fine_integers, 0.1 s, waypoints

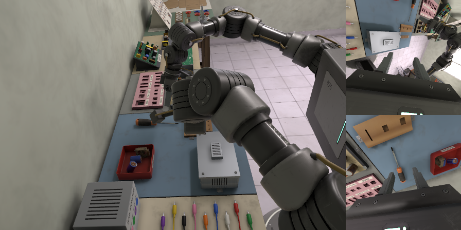R 670 -263 145, 23 16 -96, -1 99 16, 48. L 520 106 355, 0 -71 -71, 0 -71 71, 55. Camera 483 650 782, 15 -78 -61, -99 -11 -10
66959,-26297,14544,180,28994,2369,4828,52019,10628,35518,23555,19,-16,5460

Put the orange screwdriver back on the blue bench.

done
